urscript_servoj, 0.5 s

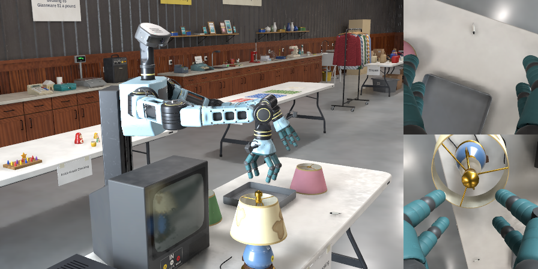R joints 87 56 -84 59 -93 93 38, 554 -463 359, 0 0 -100, -82 57 0, 54, tips 19 -36 131, 19 35 131, -19 35 131, -19 -35 131. L joints 61 16 -46 64 -144 75 -68, 699 131 331, 52 -9 -85, -16 -99 0, 112, tips 19 66 131, 19 -66 131, -19 -66 131, -19 66 131. Torso joints 826. Base. Camera 544 -2034 857, -12 97 -22, 99 12 -2
servoj([1.5226, 0.9791, -1.4587, 1.0255, -1.6283, 1.6174, 0.6555]) # right
rq_move(131) # right
set_thumb([0.019, -0.036, 0.131]) # right
set_index([0.019, 0.035, 0.131]) # right
set_middle([-0.019, 0.035, 0.131]) # right
set_ring([-0.019, -0.035, 0.131]) # right
servoj([1.0570, 0.2716, -0.7978, 1.1247, -2.5174, 1.3098, -1.1840]) # left
rq_move(0) # left
set_thumb([0.019, 0.066, 0.131]) # left
set_index([0.019, -0.066, 0.131]) # left
set_middle([-0.019, -0.066, 0.131]) # left
set_ring([-0.019, 0.066, 0.131]) # left
set_torso([0.826])
set_base([0.000, 0.000, 0.0000])

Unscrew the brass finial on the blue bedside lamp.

servoj([1.4867, 0.9365, -1.4462, 0.9157, -1.6381, 1.5827, 1.3003]) # right
rq_move(175) # right
set_thumb([0.019, -0.024, 0.129]) # right
set_index([0.019, 0.019, 0.128]) # right
set_middle([-0.019, 0.019, 0.128]) # right
set_ring([-0.019, -0.019, 0.128]) # right
set_base([0.000, 0.000, 0.0003])
